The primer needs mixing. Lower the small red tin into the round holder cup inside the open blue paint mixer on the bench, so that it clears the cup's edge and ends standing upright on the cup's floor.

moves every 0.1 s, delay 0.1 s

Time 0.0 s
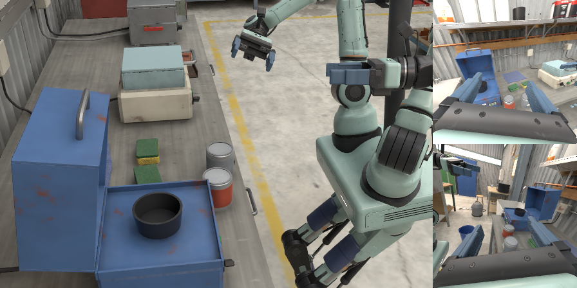C532 R525616550487507401407464510094e599576605 L558591471401507515516527595094e648588530

hold
Le509502496
Le524505488
Le536509480
Le541511475
Le540513472
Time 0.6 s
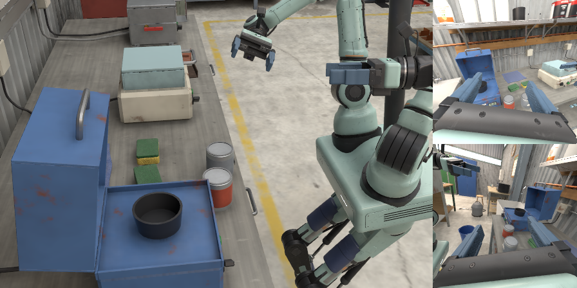C532 R525616550487507401407464510094e599576605 L558591471401507515516526595094e657590524

Le538513470
Le535514469
Le532515467
Le529516467
L500500500e526515466
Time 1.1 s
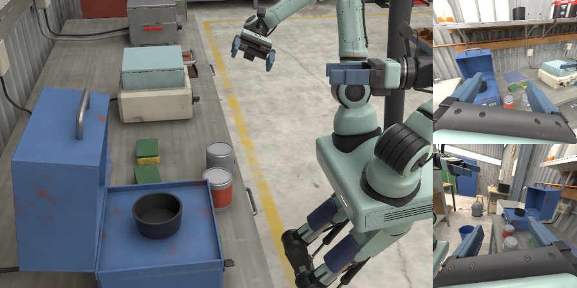C532 R525616550487507401407464510094e599576605 L558591471401507515516526595094e672596510

L494504494501500499500e514505468
L486511486502499497500e501493469
L474523477503500493500e485479465
L465531473504501491500
L459540475504502488500
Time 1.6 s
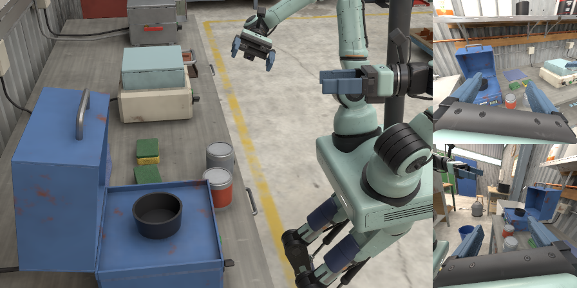C532 R525616550487507401407464510094e599576605 L551597465402513516518523596094e672593495

L457546481505503486500
L458551491504503485500
L460554500504503484500
L462555509504501483500
L465556516504499483500
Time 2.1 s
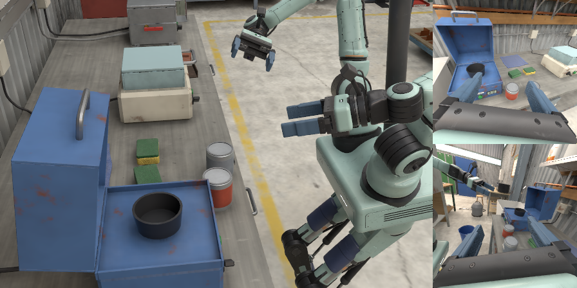C532 R525616550487507401407464510094e599576605 L533618461408533521526512596094e653581479

L467555522503494483500
L470553526502490483500
L473549527502486485500
L476544525502483487500
L480540523502481488500
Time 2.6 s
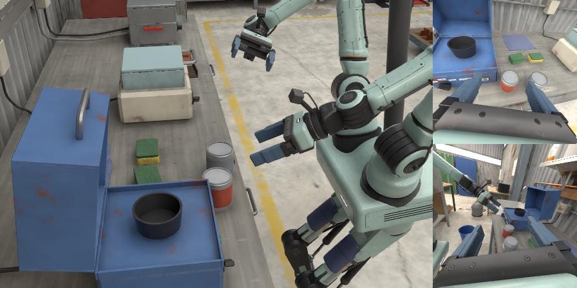C532 R525616550487507401407464510094e599576605 L519640472416553510513503599094e636576472

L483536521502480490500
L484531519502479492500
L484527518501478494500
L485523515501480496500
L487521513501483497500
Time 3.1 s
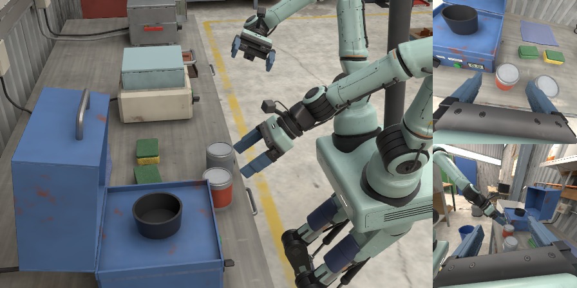C532 R525616550487507401407464510094e599576605 L512655481424564485481500598094e615576464

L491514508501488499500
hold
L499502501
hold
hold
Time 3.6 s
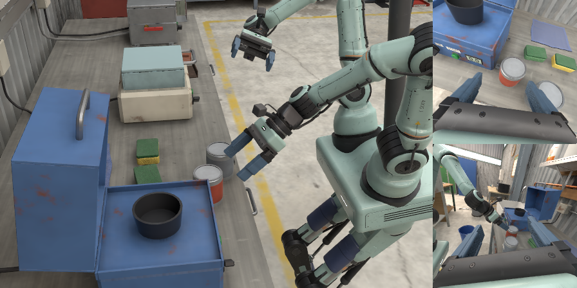C532 R525616550487507401407464510094e599576605 L510658483426564479473500596094e606576465

L500500500
L499500500
L490501504501499497500
L479503508502497493500
L464506513503494488500
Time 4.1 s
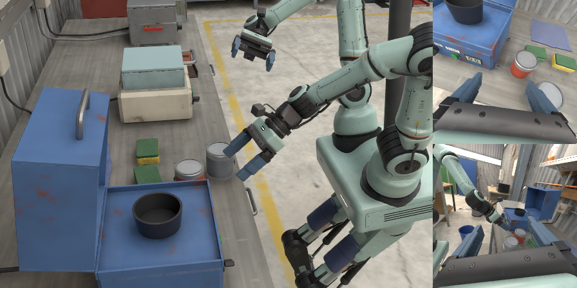C532 R525616550487507401407464510094e599576605 L508658484428566479472500596094e603577465

L454509516505492485500
L452518513505493486500
L455527507504495490500
L466529499
L476525495
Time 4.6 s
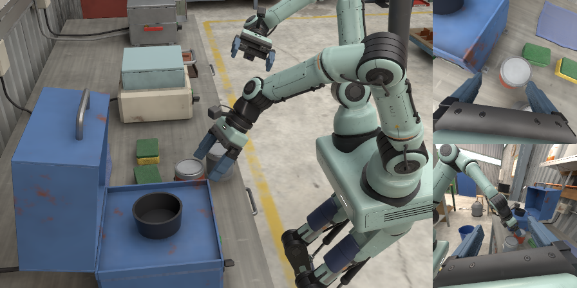C532 R525616550487507401407464510094e599576605 L489665489442579478464499593094e580584468

L487519492
hold
hold
hold
hold
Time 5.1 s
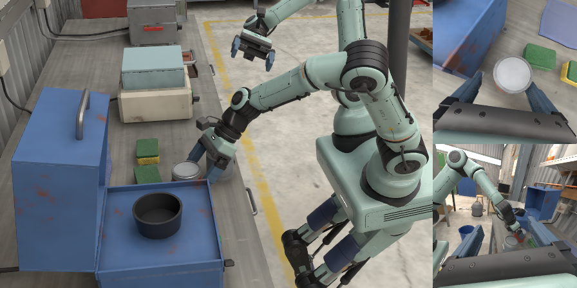C532 R525616550487507401407464510094e599576605 L486670487443579477463500593094e575586468

hold
hold
L492500503
L485500505
L479500504
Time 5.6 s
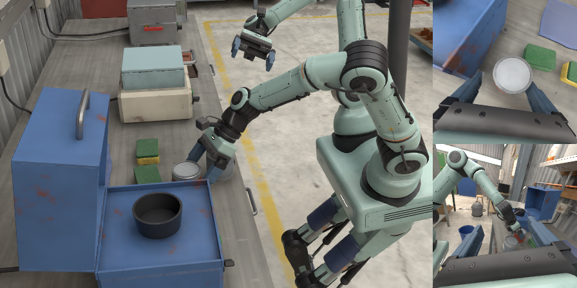C532 R525616550487507401407464510094e599576605 L484670488443579477463500593094e574587469

L480500499
L487500497
hold
hold
hold
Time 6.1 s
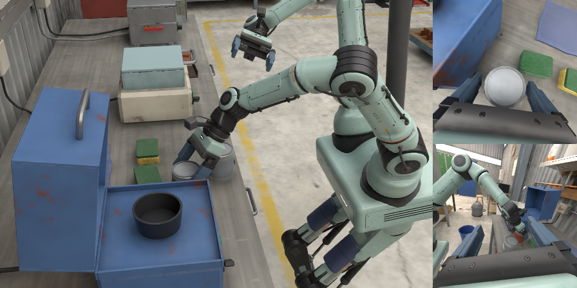C532 R525616550487507401407464510094e599576605 L478670488443579477463500593094e570589469

L500500500500500500460
L500500500500500500460
L500500500500500500460
L500500500500500500460
L500500500500500500490
L500500500500500500490
L500494500500500500490
L500483500
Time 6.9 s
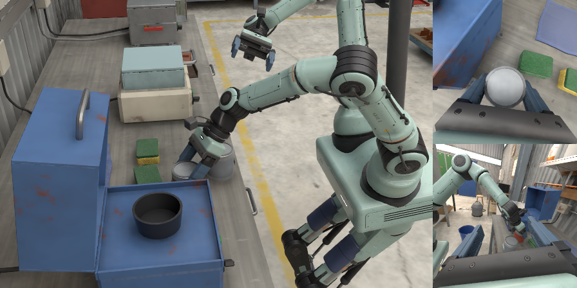C532 R525616550487507401407464510094e599576605 L478670488443579477463500593072e570589469

L499466499
L499450498
L499440494
L498438487
L496441478
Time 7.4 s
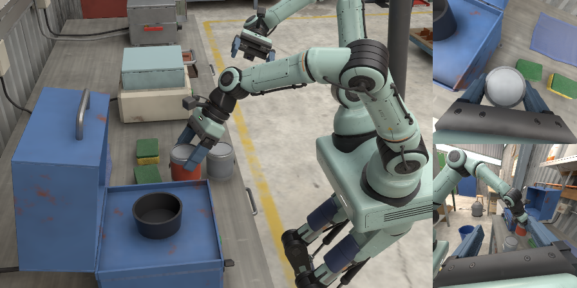C532 R525616550487507401407464510094e599576605 L478651486443579477463500593072e577585468

L494446468
L492453459
L491460452
L490467447
L490473443
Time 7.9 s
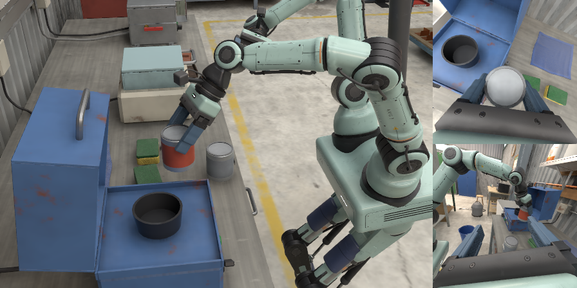C532 R525616550487507401407464510094e599576605 L474631469443579477463500593072e581585465

L489480441
L489486439
L488492439
L489499441
L490504448
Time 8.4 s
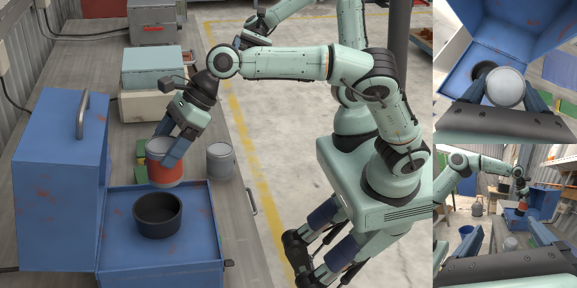C532 R525616550487507401407464510094e599576605 L469626443443579477463500593072e576589460

L493507459
L496506474
L498503487
hold
hold
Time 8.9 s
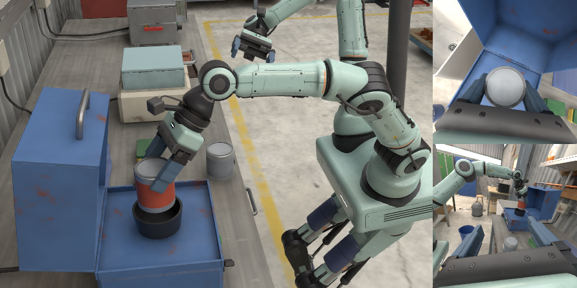C532 R525616550487507401407464510094e599576605 L466629431443579477463500593072e573593457

hold
L501508500
L502517500
L502527500
L501529500
L501525501
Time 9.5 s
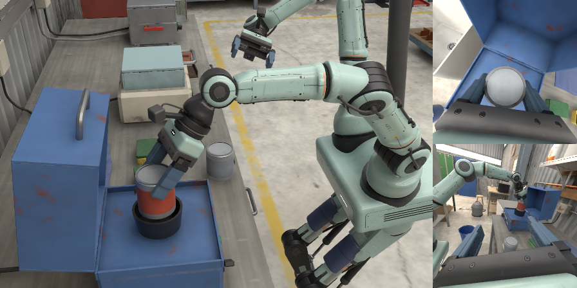C532 R525616550487507401407464510094e599576605 L467635431443579477463500593072e574593456

L500519501
L501512501
L501509500
hold
hold
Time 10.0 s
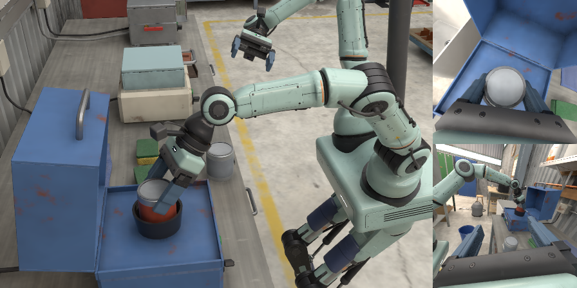C532 R525616550487507401407464510094e599576605 L467643431443579477463500593073e575593455

L500501500
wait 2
L500501500499500500521
hold
L500500500
L500498500
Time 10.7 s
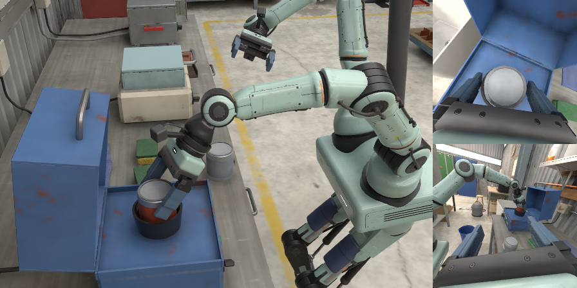C532 R525616550487507401407464510094e599576605 L467643431443579476463501593093e574593455

hold
L501496501
L506489503
L513479506
L524468510
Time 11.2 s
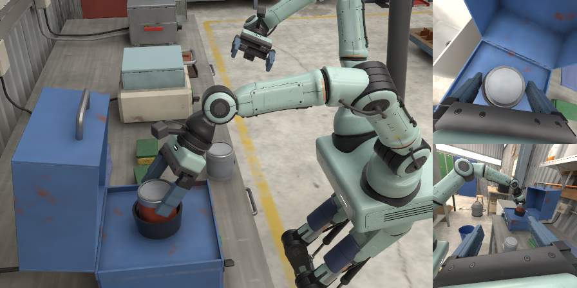C532 R525616550487507401407464510094e599576605 L468640432443579476463501593093e576592456

L533461514
L539458516
L540460517
L534468515
L526477511
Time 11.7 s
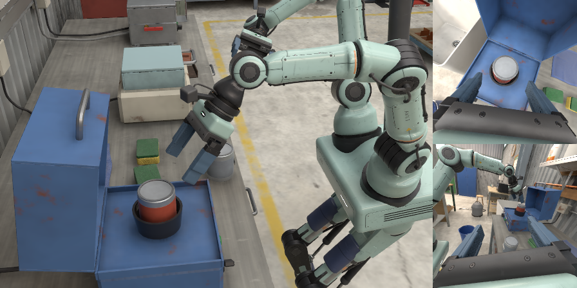C532 R525616550487507401407464510094e599576605 L485622439443578476463501593093e592582460

L515487507
hold
hold
hold
hold
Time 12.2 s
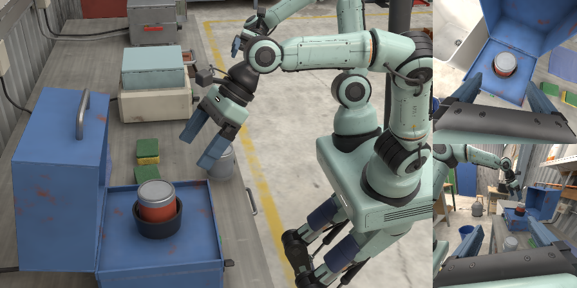C532 R525616550487507401407464510094e599576605 L488620440443579476463501593093e595580461

hold
hold
hold
hold
hold
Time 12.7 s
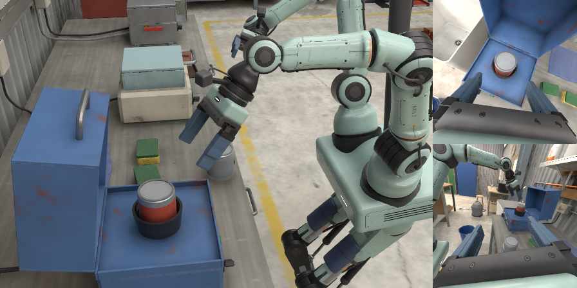C532 R525616550487507401407464510094e599576605 L488620440443579476463501593093e595580461

done
